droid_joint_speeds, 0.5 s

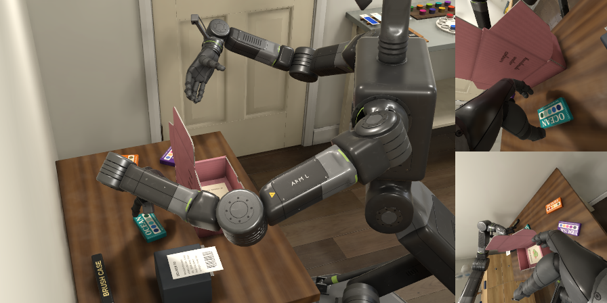R joints 52 41 -25 78 114 -87 55, 502 -181 1012, -49 87 -3, 70 37 -61, 96, tips 15 -14 123, 21 107 123, 4 107 124, -12 108 121, -28 102 103. L joints 68 33 -55 59 104 -91 -114, 560 193 848, 26 -23 -94, 62 79 -2, 75, tips 15 -2 125, 23 -92 126, 6 -92 125, -10 -40 66, -21 -39 59. Torso joints 254. Base. Camera 154 1238 1772, 16 -81 -57, -98 -20 0

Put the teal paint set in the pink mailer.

[0.00, 0.00, 0.00, 0.00, 0.00, 0.00, 0.00, 0.00, 0.000, 0.000, 0.000, 0.000, 0.000, 0.000, 0.000, 0.000, 0.000, 0.000, 0.000, 0.000, 0.000, 0.000, 0.000, -0.04, -0.06, 0.06, -0.18, 0.03, -0.05, -0.52, 0.21, 0.000, 0.000, 0.000, 0.000, 0.000, 0.000, 0.000, 0.000, 0.000, 0.000, 0.000, 0.000, 0.000, 0.000, 0.000, 0.000, 0.000, 0.000, 0.000]
